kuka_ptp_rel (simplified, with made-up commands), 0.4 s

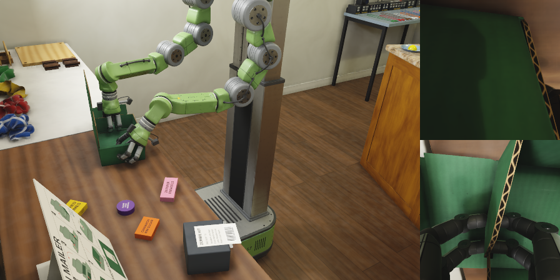R joints -12 -2 58 37 37 -113 -37, 529 -101 11, 1 0 -100, 6 100 0, 0, tips 19 -8 130, 18 5 130, -18 5 128, -18 -10 129. L joints -10 -24 44 73 9 -59 -65, 578 135 18, 68 -2 -73, 4 100 1, 6, tips 19 15 130, 18 -7 127, -18 -9 128, -18 13 129. Torso joints 732. Base. Camera 913 1331 800, -45 -74 -50, -87 50 3

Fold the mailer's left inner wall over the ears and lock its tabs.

R: PTP_REL {A1 0.02, A2 -0.03, A3 0.07, A4 0.01, A5 0.04, A6 -0.08, A7 0.02}
R: SET_thumb({thumb_x -0.7, thumb_y 0.0, thumb_z 1.2})
R: SET_middle({middle_x 0.0, middle_y -0.1, middle_z 1.5})
L: PTP_REL {A1 0.05, A2 0.28, A3 -0.33, A4 -0.36, A5 -0.14, A6 0.49, A7 -0.16}
L: GRIP(0.0)
L: SET_thumb({thumb_x -0.1, thumb_y 3.0, thumb_z 1.8})
L: SET_index({index_x 0.0, index_y -1.0, index_z 0.6})
L: SET_middle({middle_x 0.0, middle_y -2.7, middle_z 1.5})
L: SET_ring({ring_x 0.0, ring_y 4.1, ring_z 2.1})
